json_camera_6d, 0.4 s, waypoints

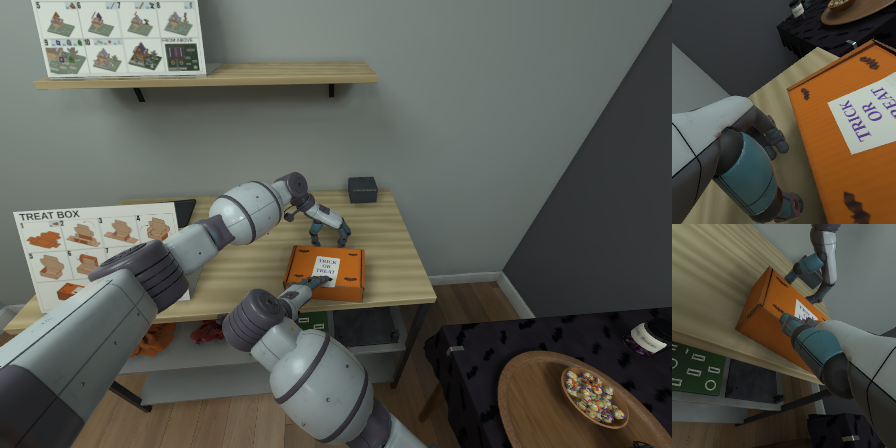R -82 262 700, 22 75 62, 33 -66 68, 35, tips 72 128 92, 38 178 119, 6 190 126. L -25 69 935, 0 76 65, -100 3 -3, 60, tips 21 -18 153, 30 -98 155, 6 -98 154. Base. Camera 705, 0 -76 -65
{"right": {"position": [-0.082, 0.262, 0.700], "rotation": [-0.920, -0.057, 0.388, 0.327, -0.656, 0.680], "gripper": 0.035, "thumb": [0.072, 0.128, 0.092], "index": [0.038, 0.178, 0.119], "middle": [0.006, 0.190, 0.126]}, "left": {"position": [-0.025, 0.069, 0.935], "rotation": [0.042, 0.648, -0.761, -0.999, 0.025, -0.034], "gripper": 0.060, "thumb": [0.021, -0.018, 0.153], "index": [0.030, -0.098, 0.155], "middle": [0.006, -0.098, 0.154]}, "base": [0.000, 0.000, 0.000]}

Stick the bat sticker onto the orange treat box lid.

{"right": {"position": [-0.077, 0.245, 0.732], "rotation": [-0.920, -0.056, 0.388, 0.327, -0.654, 0.682], "gripper": 0.035, "thumb": [0.073, 0.129, 0.092], "index": [0.038, 0.177, 0.119], "middle": [0.007, 0.190, 0.126]}, "left": {"position": [-0.025, 0.069, 0.934], "rotation": [0.042, 0.648, -0.760, -0.999, 0.025, -0.034], "gripper": 0.060, "thumb": [0.021, -0.017, 0.153], "index": [0.030, -0.098, 0.155], "middle": [0.006, -0.098, 0.154]}, "base": [0.000, 0.000, 0.000]}
